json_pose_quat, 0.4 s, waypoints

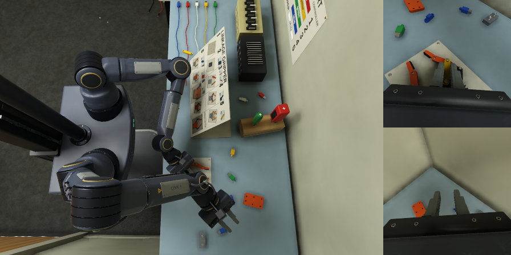R 557 -353 1036, 56 -57 -60, -72 -69 -1, 27. L 427 -178 832, 52 -58 -63, -74 -67 1, 12. Base. Camera 431 -277 1917, 0 30 -96, 100 -3 -1
{"right": {"position": [0.557, -0.353, 1.036], "rotation": [0.172, 0.823, -0.352, 0.412], "gripper": 0.027}, "left": {"position": [0.427, -0.178, 0.832], "rotation": [0.179, 0.824, -0.366, 0.394], "gripper": 0.012}, "base": [0.000, 0.000, 0.000]}

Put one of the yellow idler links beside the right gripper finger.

{"right": {"position": [0.557, -0.352, 1.036]}, "left": {"rotation": [0.180, 0.824, -0.366, 0.393], "gripper": 0.027}}
